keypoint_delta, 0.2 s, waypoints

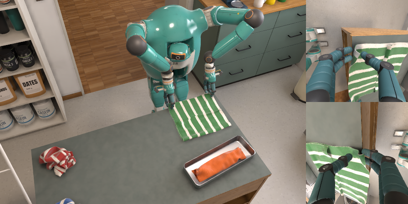R 94 1216 1027, 12 92 -36, -30 38 87, 22, tips 0 -20 146, 12 19 147, -12 20 147. L 338 1213 1120, 10 95 -30, 31 -32 -90, 20, tips 0 17 146, 12 -19 147, -12 -19 147. Base. Camera 2101, -1 76 66, 100 1 0

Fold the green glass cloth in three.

R500500501496504510501497495t500505500i500495500m500495500 L501499498495506515501499498t500494500i500505500m500505500
